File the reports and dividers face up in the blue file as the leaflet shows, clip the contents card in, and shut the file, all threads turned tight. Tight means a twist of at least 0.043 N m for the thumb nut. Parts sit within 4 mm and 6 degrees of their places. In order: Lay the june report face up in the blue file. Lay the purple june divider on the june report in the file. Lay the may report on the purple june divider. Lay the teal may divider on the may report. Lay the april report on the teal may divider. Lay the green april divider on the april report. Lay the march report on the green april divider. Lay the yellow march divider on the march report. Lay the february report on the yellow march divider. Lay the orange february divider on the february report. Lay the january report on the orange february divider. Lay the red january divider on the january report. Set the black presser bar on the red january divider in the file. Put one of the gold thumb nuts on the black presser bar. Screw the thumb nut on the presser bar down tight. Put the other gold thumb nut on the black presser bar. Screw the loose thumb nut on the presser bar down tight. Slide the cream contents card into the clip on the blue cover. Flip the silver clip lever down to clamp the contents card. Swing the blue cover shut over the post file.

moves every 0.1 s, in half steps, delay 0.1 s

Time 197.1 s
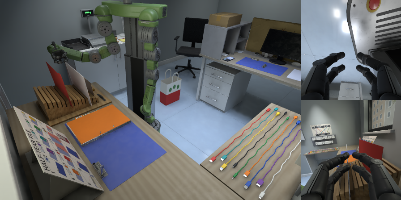C533 R349621553558500419419508442006t518490647i518511647m482511646r482489647e385639623 L506795586526594524429502570029t518523646i518478647m482478647r482522647e504665598

R517542497500486500500e497508494
R509514497e497502497
Re500500500
hold
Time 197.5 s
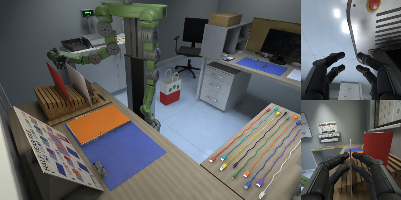C533 R352629553564500423424508436006t518490647i518511647m482511646r482489647e384641623 L506795586526594524429502570029t518523646i518478647m482478647r482522647e505665598

hold
hold
R503498500
hold
R503498500
R503498500
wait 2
R510498490
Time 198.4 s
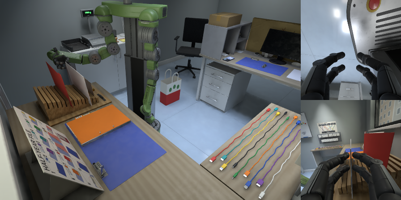C533 R352629553564500424424508436006t518490647i518511647m482511646r482489647e384641623 L506795586526594524429502570029t518523646i518478647m482478647r482522647e505665598

R518496482499500501500
R517498483
R511500489
R507498493
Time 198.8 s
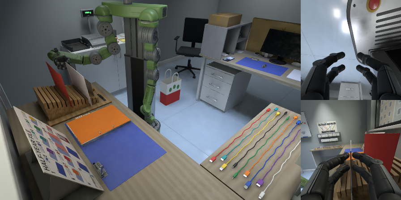C533 R355628550565500424424507436006t518490647i518511647m482511646r482489647e386642622 L506795586526594524429502570029t518523646i518478647m482478647r482522647e505665598

R506498497t500503500i500497500m500498500r500503500
R504498499t500505500i500495500m500496500r500505500
R504500499t500505500i500494500r500505500
Rt500502500i500497500m500495500r500505500
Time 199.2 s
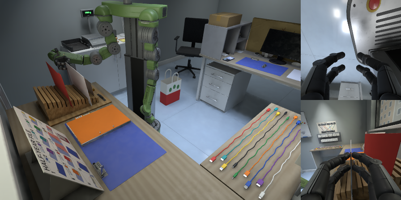C533 R355628549564500424424507436001t518492647i518509647m482509647r482492647e386642622 L506795586526594524429502570029t518523646i518478647m482478647r482522647e505665598

Rt500506497i500490495m500492496r500509496
R501498499t500517491i500475486m500477487r500524486
Rt500526483i500463474m500465475r500536474
R500494500t500527482i500462472m500464474r500537472
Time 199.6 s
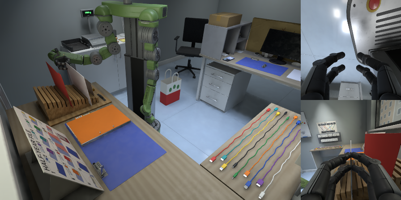C533 R356628548564500424424507436000t518494646i518507647m482507646r482494647e386642622 L506795586526594524429502570029t518523646i518478647m482478647r482522647e505665598

R497472503
R494444503
R493414501499502499500r500536474
R496396496494502497500
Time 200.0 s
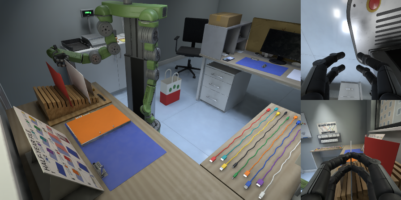C533 R355620548564500423424507436000t518495646i518507646m482507645r482494646e385640622 L506795586526594524429502570029t518523646i518478647m482478647r482522647e505665598

R506390486490500493500
R517392475487500490500
R526396463487504487500e501476487 Le501500501
R533404456487506484500
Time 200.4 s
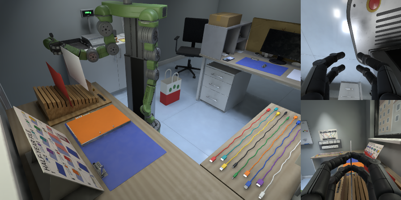C533 R356597544564493423424507436000t518495646i518507646m482507645r482495646e381635619 L506795586526594524429502570029t518523646i518478647m482478647r482522647e505665598

R547422442489508477500
R561442428490512473500e542518492
R567460420492514472500e552528493 Le500500497
R570468417492516469500
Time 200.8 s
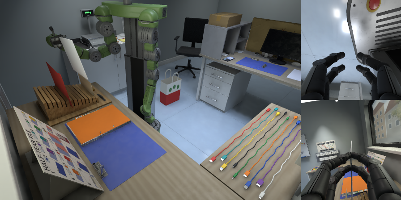C533 R366582530556478420421516440000t518495646i518507646m482507645r482495646e386633616 L506795586526594524429502570029t518523646i518478647m482478647r482522647e505666599

R570474414492516469500
R570480414493518467500
R571480413492518466500
R570480411490518465500
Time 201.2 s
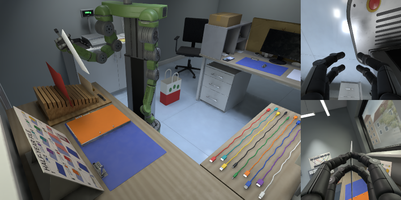C533 R380576511540464416420531448000t518495646i518507646m482507645r482495646e396637615 L506795586526594524429502570029t518523646i518478647m482478647r482522647e505665598

R568484413493518465500
R568490413495518463500
R567496414492520463500
R566500418492520463500
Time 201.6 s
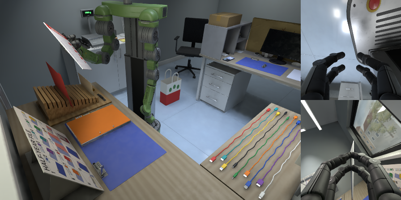C533 R394572492519452415425549456000t518494646i518507646m482507645r482494646e403637612 L506795586526594524429502570029t518523646i518478647m482478647r482522647e505665598

R560514430496520465500
R554530447499520465500m500465476
R548550469502520465500
R544562488503522466500
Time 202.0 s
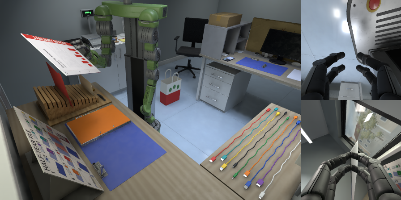C533 R405576478493448415434566465000t518494646i518506646m482506645r482494646e409640602 L506795586526594524429502570029t518523646i518478647m482478647r482522647e505665598

R541574502504522467500
R538580510504522467500i500464474m500466477
R538586516506522466500
R539592520506522466500
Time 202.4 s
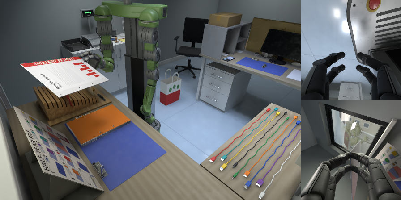C533 R413593478468456416447582478000t518494646i518506645m482506645r482494646e416646601 L507795586526594524429502570029t518523646i518478647m482478647r482522647e505665598

R542596523507522468500
R545598523506522469500
R547598524506522469500
R547596527506522469500
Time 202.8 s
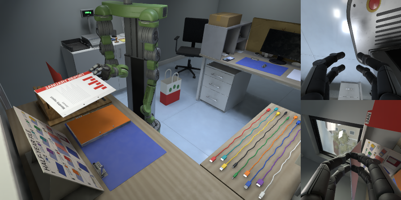C533 R422614483446471421466593489000t518493646i518506645m482506645r482494646e423649601 L507795586526594524429502570029t518523646i518478647m482478647r482522647e505665598

R549594530506520472500
R551594529506520472500
R551592529504518473500
R551586529504518476500
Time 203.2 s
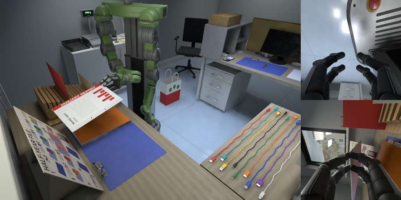C533 R432635489431488429485599498000t518493646i518506645m482506645r482494646e431649598 L507795586526594524429502570029t518523646i518478647m482478647r482522647e505665598

R542572526504514479500i500465475r500537472
R531552520503510483500
R515528513501506490500
hold
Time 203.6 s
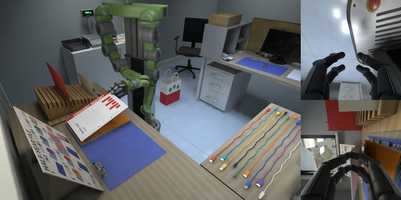C533 R441650494423500436499600501000t518493646i518506645m482506645r482494646e439646594 L507795586526594524429502570029t518523646i518478647m482478647r482522647e505665598

hold
hold
hold
hold
